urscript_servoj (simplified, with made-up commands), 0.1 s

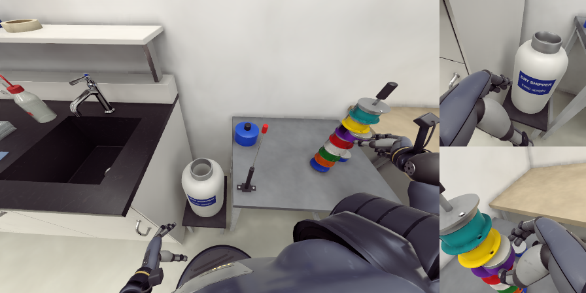R joints -40 25 74 133 36 -68 88, 268 -632 685, 79 -9 -61, -11 -99 0, 51, tips 15 13 124, 24 80 126, 6 79 126, -10 40 66, -21 39 59. L joints -44 26 -21 134 -2 -33 59, 261 80 432, 11 -63 -77, -98 -18 0, 96, tips 15 12 123, 21 -106 124, 4 -106 125, -13 -107 122, -28 -104 102. Torso joints 648. Base. Head -21 49. Camera 122 -28 1057, 61 -24 -75, -36 -93 0
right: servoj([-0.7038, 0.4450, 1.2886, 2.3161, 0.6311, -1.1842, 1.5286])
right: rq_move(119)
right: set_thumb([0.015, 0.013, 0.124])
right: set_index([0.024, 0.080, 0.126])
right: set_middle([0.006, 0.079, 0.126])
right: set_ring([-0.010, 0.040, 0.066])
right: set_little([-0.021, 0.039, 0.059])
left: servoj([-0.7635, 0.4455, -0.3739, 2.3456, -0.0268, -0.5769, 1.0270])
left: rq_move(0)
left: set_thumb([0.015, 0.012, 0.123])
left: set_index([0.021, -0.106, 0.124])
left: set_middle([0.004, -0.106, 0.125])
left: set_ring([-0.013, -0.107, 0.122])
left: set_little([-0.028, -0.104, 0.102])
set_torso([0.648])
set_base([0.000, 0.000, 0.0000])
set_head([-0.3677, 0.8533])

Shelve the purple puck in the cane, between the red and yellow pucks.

right: servoj([-0.6916, 0.3729, 1.3043, 2.3161, 0.6577, -1.0949, 1.4950])
right: rq_move(137)
right: set_thumb([0.015, 0.023, 0.123])
right: set_index([0.023, 0.075, 0.126])
right: set_middle([0.006, 0.075, 0.125])
right: set_ring([-0.010, 0.040, 0.064])
set_base([0.000, 0.000, 0.0002])
